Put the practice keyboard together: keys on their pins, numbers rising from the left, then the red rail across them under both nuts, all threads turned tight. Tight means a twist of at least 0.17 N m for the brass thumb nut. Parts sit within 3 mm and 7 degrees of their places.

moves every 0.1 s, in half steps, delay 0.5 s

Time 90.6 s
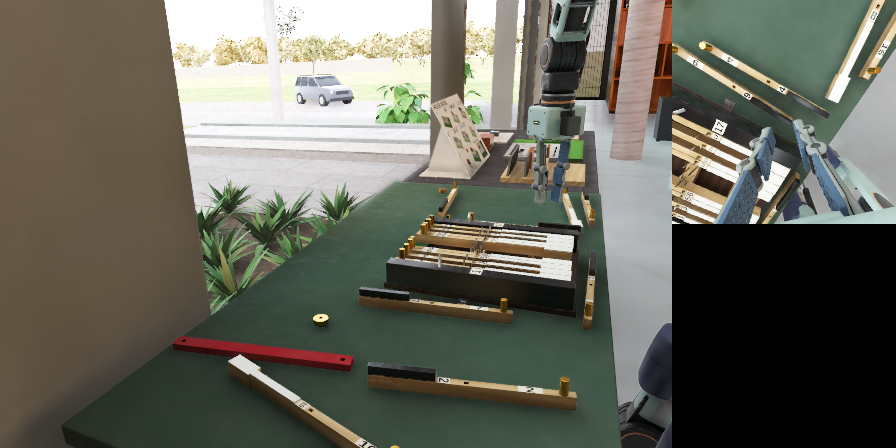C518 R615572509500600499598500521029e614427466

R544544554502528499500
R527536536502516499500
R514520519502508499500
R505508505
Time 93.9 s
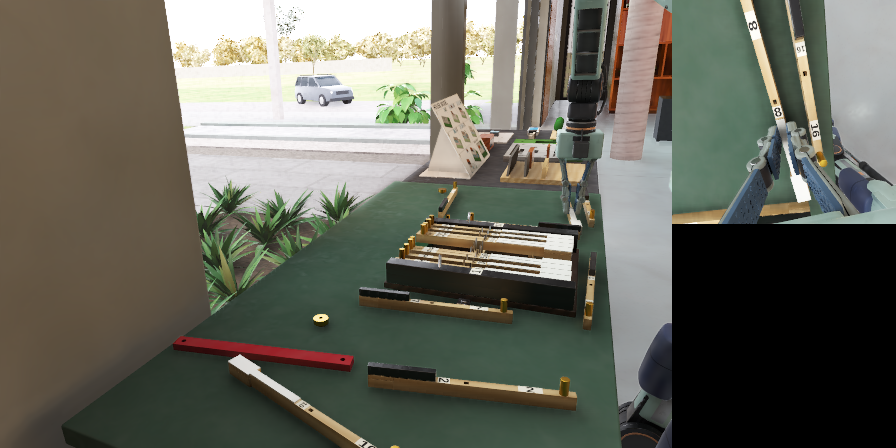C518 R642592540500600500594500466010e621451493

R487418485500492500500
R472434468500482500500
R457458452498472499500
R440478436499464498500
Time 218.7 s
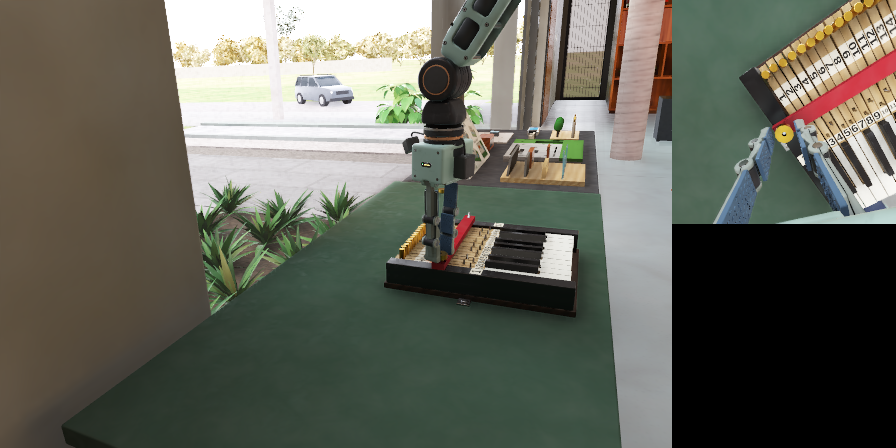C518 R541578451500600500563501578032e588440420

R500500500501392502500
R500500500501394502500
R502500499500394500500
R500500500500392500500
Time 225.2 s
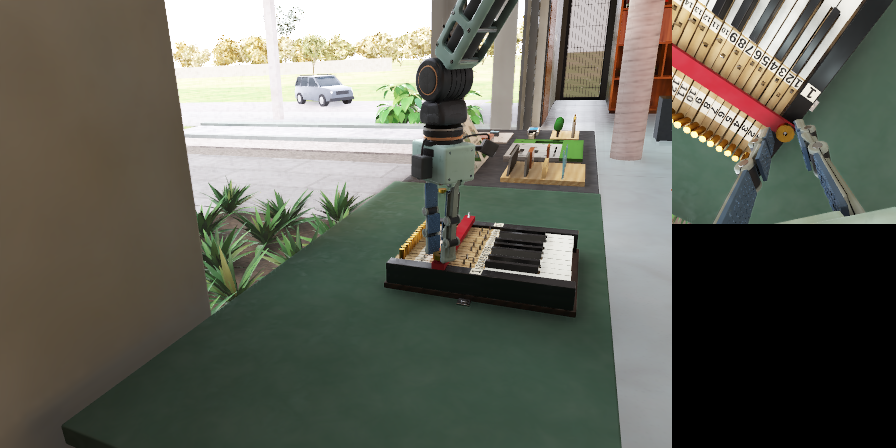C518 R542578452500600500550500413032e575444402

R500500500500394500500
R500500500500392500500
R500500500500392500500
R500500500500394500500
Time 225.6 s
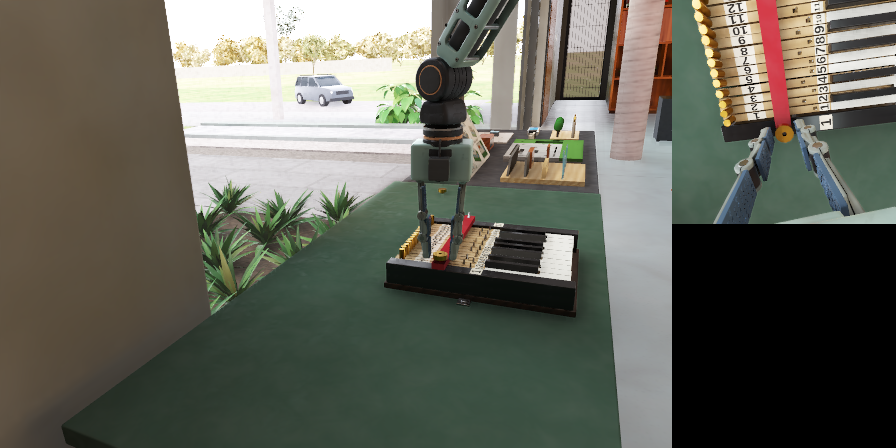C518 R542578451500600500597500477032e580441409

R500500500498394501500
R500500500498394501500
R500500500500392500500
R500500500501392502500
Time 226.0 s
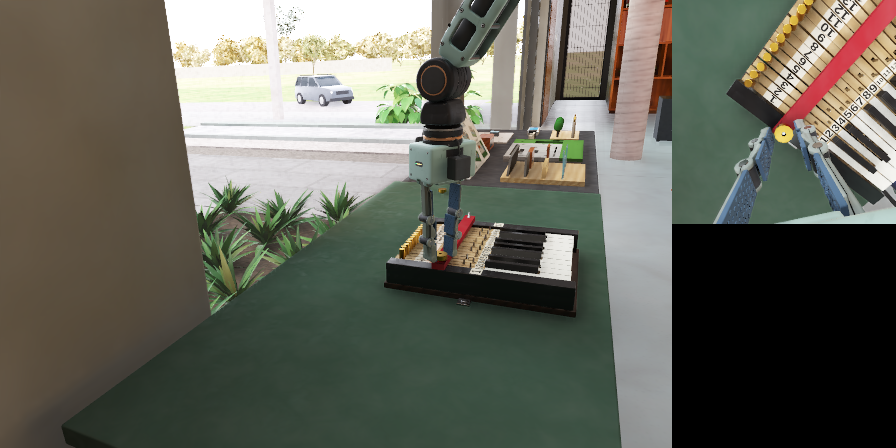C518 R542578451500600500577500564032e586440418

R500500500501394502500
R502500499500394500500
R500500500500394500500
R500500500500394500500
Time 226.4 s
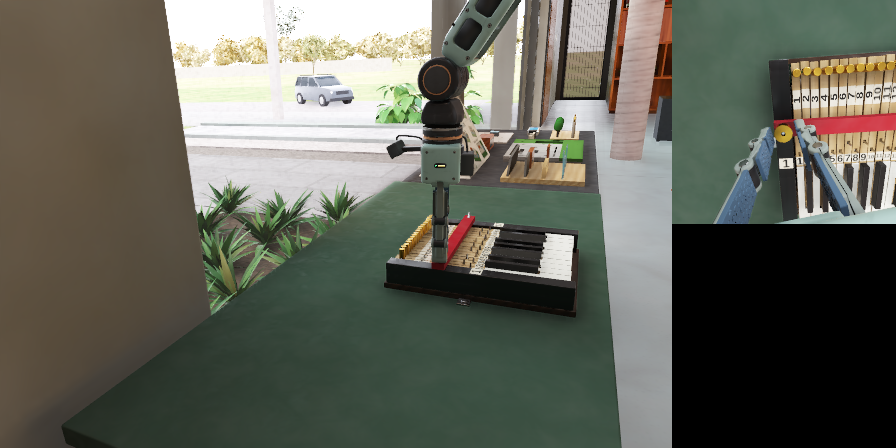C518 R542578451500600499516501599032e590441424

R500500500500394500500
R500500500501394502500
R500502500501392502500
R502502499500392500500
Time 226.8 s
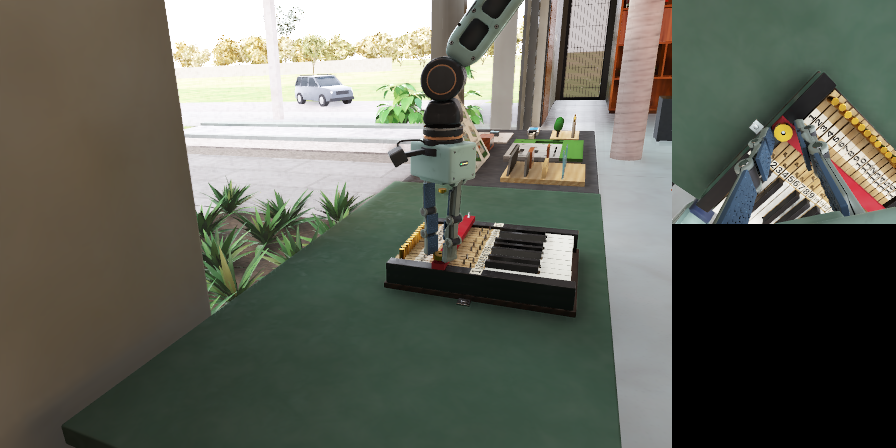C518 R542578451500600499431501573032e596442432

R500500500502398499500
R500500500502424501500
R500502500501450502500
R500502500500476500500
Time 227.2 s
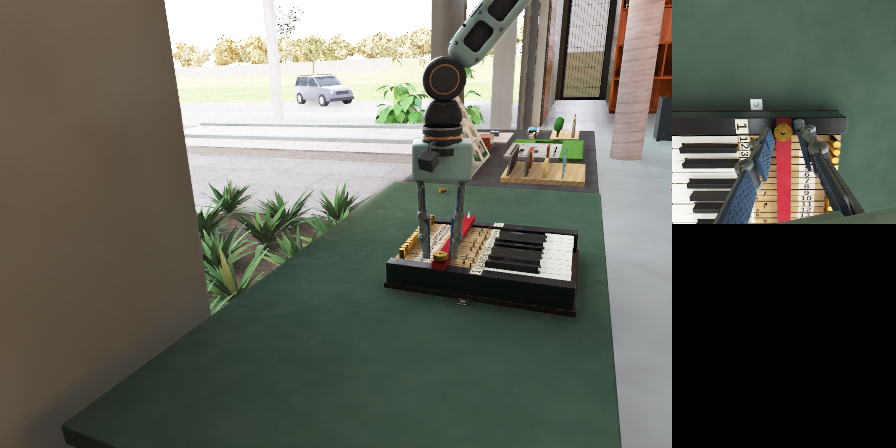C518 R542578451500600499400500500032e602445439

hold
hold
R500500500500502500468
hold
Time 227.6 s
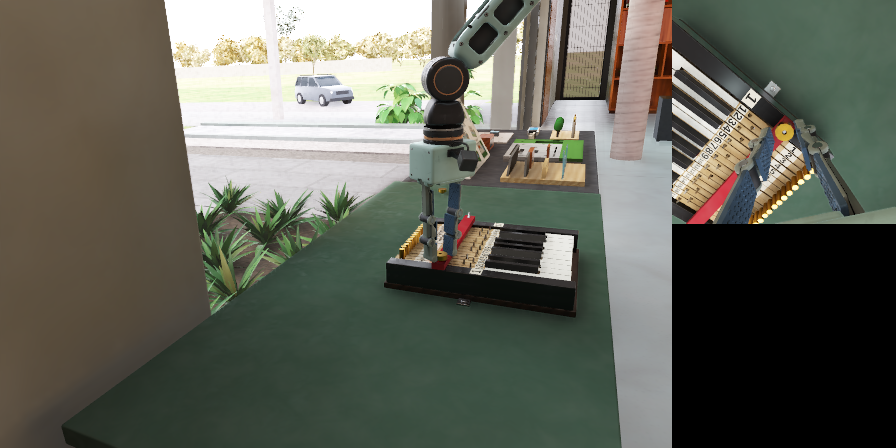C518 R542578451500600500416500446032e604447443

hold
hold
hold
hold
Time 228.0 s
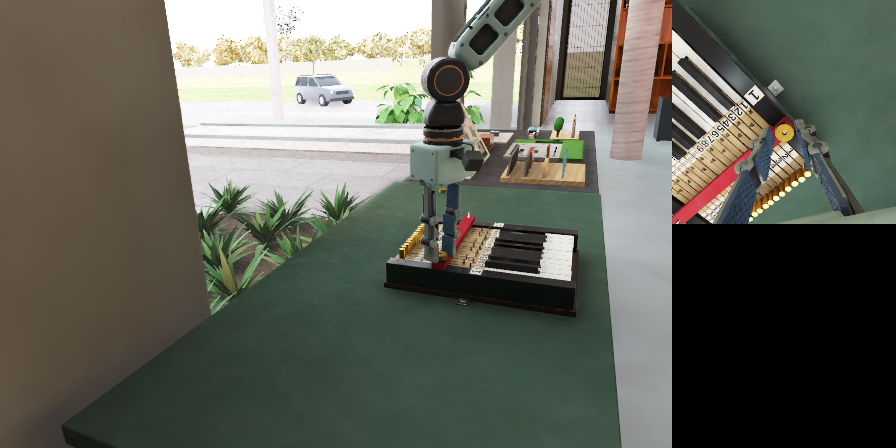C518 R542578451500600500419500441032e605448444

hold
hold
hold
hold
R502500499500542500500
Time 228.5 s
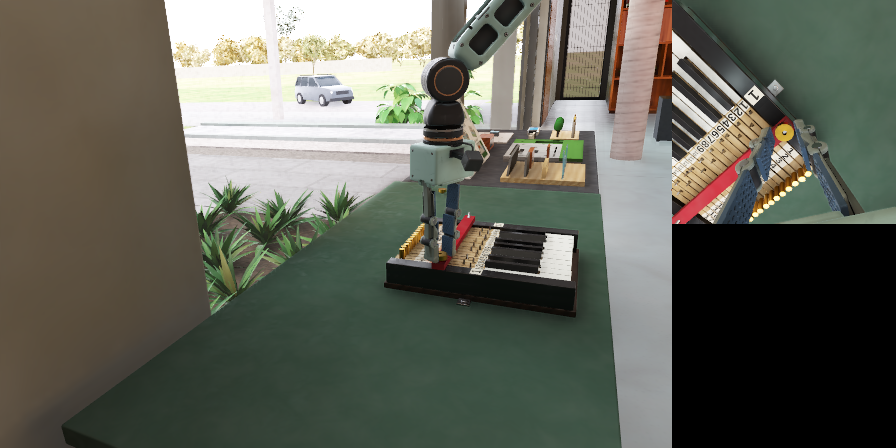C518 R541578451500600500419500442025e605448444

R502500499500586500500
R502500499500604500500
R500500500500606500500
R500500500500602500500
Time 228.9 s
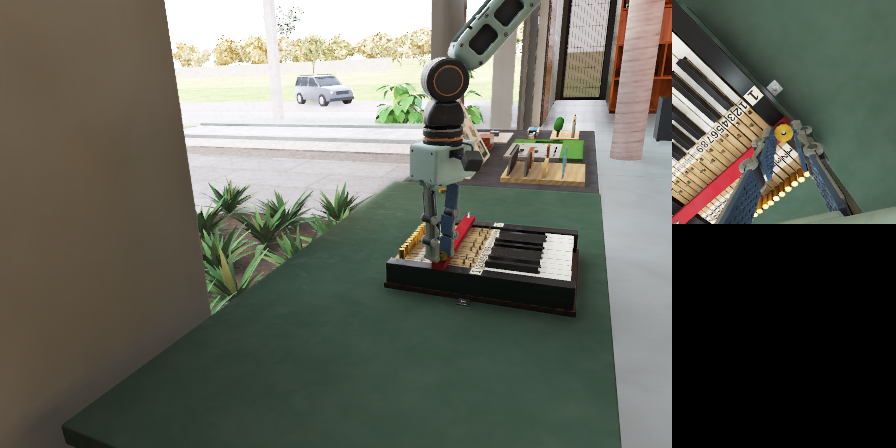C518 R541578451500600500419500442024e605448444

R500500500500602500500
R500500500500602500500
R500500500500604500500
R498500501500602500500
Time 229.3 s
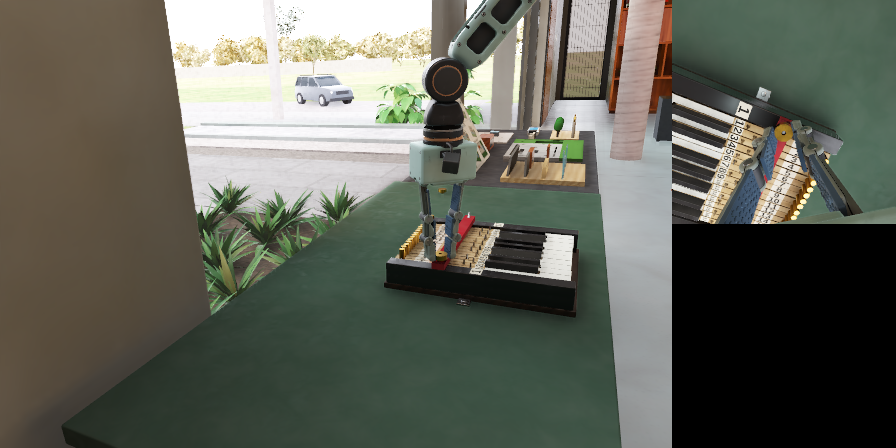C518 R542579451500600500400500499024e600444438

R498500501500604500500
R498500501500602500500
R498500501500602500500e485496477
R498500501501602502500
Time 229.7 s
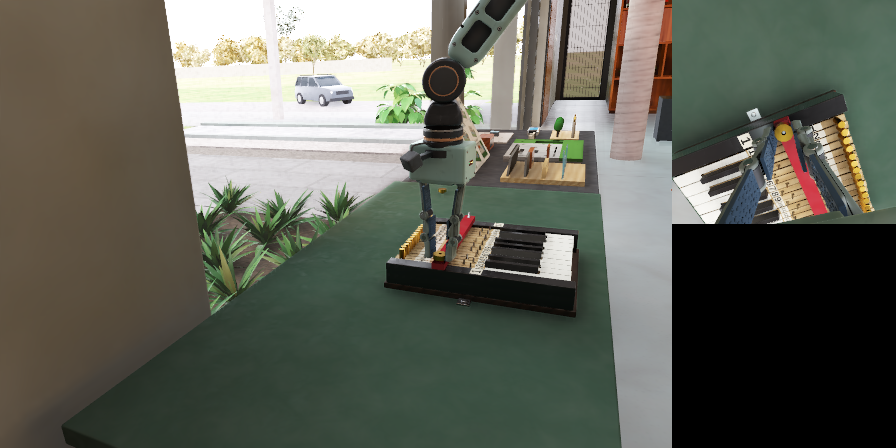C518 R542579451501600500428501570024e595442431

R499500502499602502500
R499500502498602501500
R497498503500602500500
R499498502500604500500
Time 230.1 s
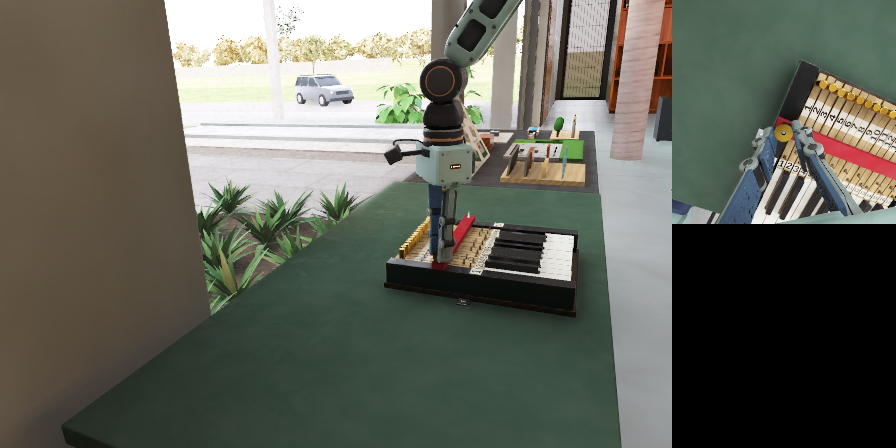C518 R542579451501600500490500599024e592441426

R499498502501604502500
R499498502501602502500
R499498504500604500500
R499498504500602500500
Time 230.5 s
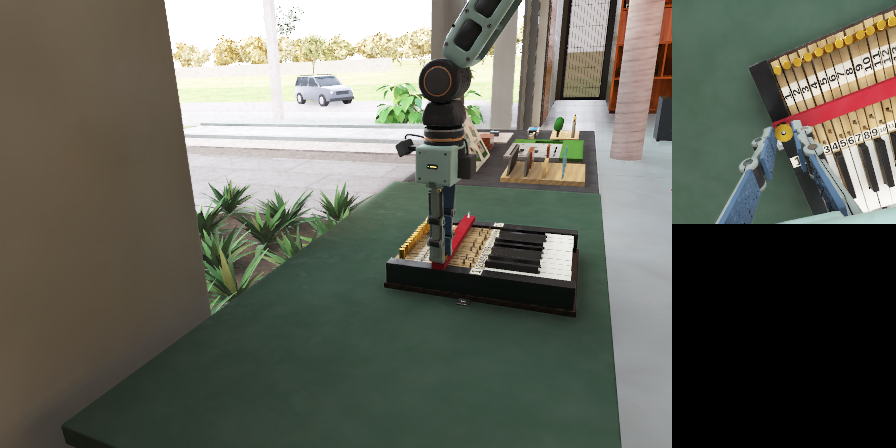C518 R542579451500600499563500578024e588440420

R501498504500604500500
R501498504502602499500
R500500500500496500500
hold
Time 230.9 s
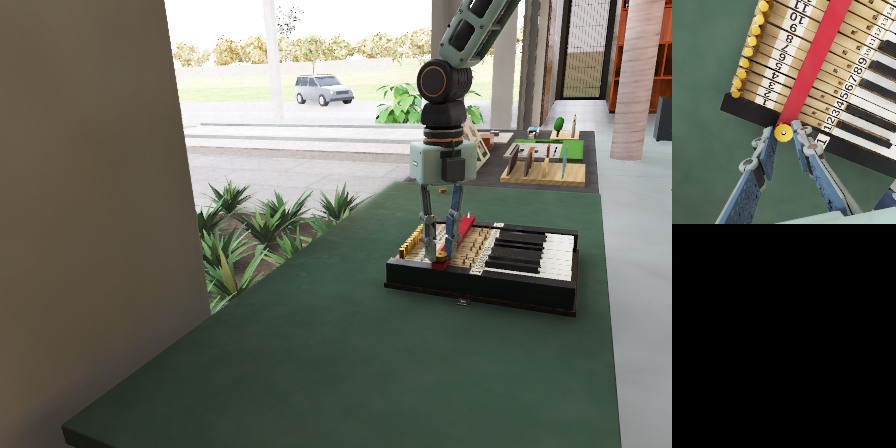C518 R542579451500600499600500501024e582441412

hold
hold
hold
R499500498500514500500
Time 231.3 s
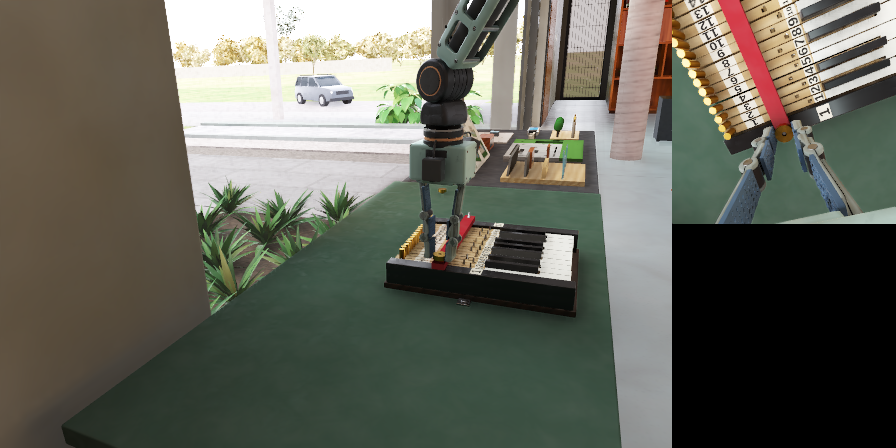C518 R542579451500600499578500438024e578442407

R499500498500530500500
R499500498498536501500
R499500498498534501500
R499500498500522500500
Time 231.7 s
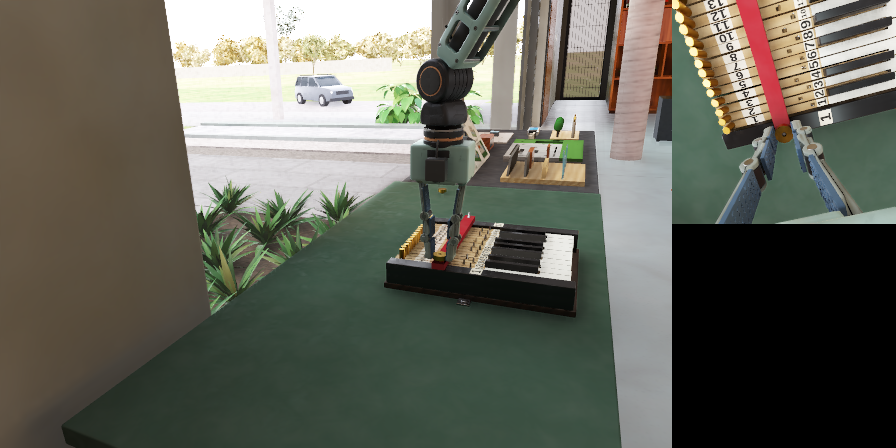C518 R542579451500600499590500455023e580442409

hold
hold
R499500498500510500500
R499500498500520500500
